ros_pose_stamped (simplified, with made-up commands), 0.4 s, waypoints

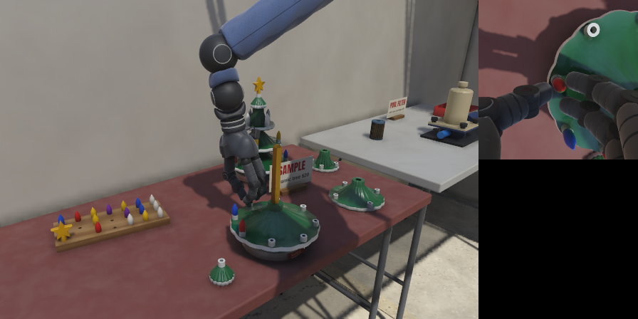R 572 -577 834, -18 -3 -98, -87 47 15, 10, tips 0 -17 175, 15 17 177, -15 12 176. Base. Camera 337 239 1268, 28 -89 -37, -95 -30 0
pose: {position: {x: 0.5715, y: -0.5768, z: 0.8338}, orientation: {x: 0.514, y: -0.853, z: -0.034, w: 0.087}}
gripper: {position: 0.0096}
thumb: {thumb_x: 0.0000, thumb_y: -0.0174, thumb_z: 0.1748}
index: {index_x: 0.0152, index_y: 0.0173, index_z: 0.1773}
middle: {middle_x: -0.0152, middle_y: 0.0120, middle_z: 0.1758}
base: {forward: 0.0000, left: 0.0000, turn_left: 0.000}

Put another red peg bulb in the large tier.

pose: {position: {x: 0.5714, y: -0.5772, z: 0.8458}, orientation: {x: 0.514, y: -0.853, z: -0.034, w: 0.087}}
gripper: {position: 0.0170}
thumb: {thumb_x: 0.0000, thumb_y: -0.0201, thumb_z: 0.1767}
index: {index_x: 0.0152, index_y: 0.0194, index_z: 0.1778}
middle: {middle_x: -0.0152, middle_y: 0.0183, middle_z: 0.1780}
